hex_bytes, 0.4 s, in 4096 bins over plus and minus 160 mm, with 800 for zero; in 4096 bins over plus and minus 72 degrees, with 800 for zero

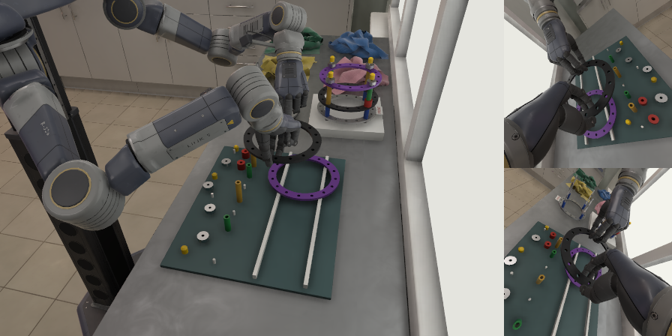R 21 487 659, 0 100 0, 42 0 91, 16, tips 15 32 124, 24 62 125, 7 63 125, -10 43 56, -22 42 51. L 57 486 814, 1 100 -1, 2 1 100, 16, tips 15 -33 124, 24 -63 125, 7 -64 125, -10 -42 56, -22 -42 51. Base. Camera 641, -3 62 79, 100 4 0

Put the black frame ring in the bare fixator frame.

9B2B9F7AE800800800FCD80080080080080080080080080080080080080080080082BC047B78008097F0FCA800800800800800800800800800800800800800800800800800800
